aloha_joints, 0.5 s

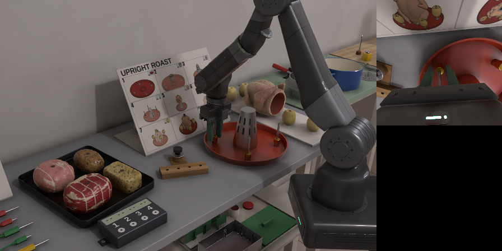R joints 36 42 94 0 44 -170, 400 -328 36, 0 0 -100, -72 -69 0, 32. Torso joints 502. Camera 485 1054 763, 0 -89 -45, -100 -2 2
[0.630, 0.740, 1.633, 0.002, 0.772, -2.971, 0.29, 0.502]

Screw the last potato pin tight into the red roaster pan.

[0.630, 0.742, 1.633, 0.003, 0.772, -2.963, 0.15, 0.502]
